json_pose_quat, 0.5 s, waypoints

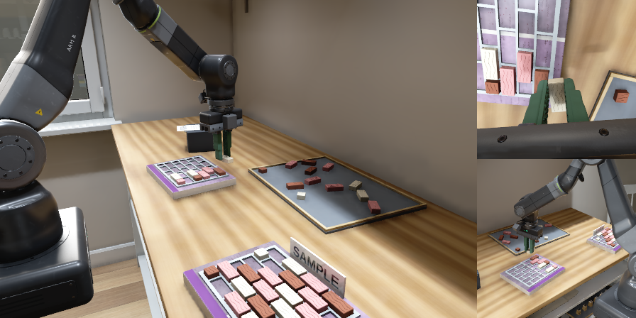R 537 142 72, 0 0 -100, 96 27 0, 17. Base. Camera 191 -702 370, 40 86 -32, 90 -43 -2
{"arm": {"position": [0.537, 0.142, 0.072], "rotation": [0.001, 0.604, 0.797, 0.000], "gripper": 0.017}, "base": [0.000, 0.000, 0.000]}

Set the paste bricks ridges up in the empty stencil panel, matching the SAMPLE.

{"arm": {"position": [0.470, 0.179, 0.058], "rotation": [0.001, 0.676, 0.737, 0.000], "gripper": 0.000}}
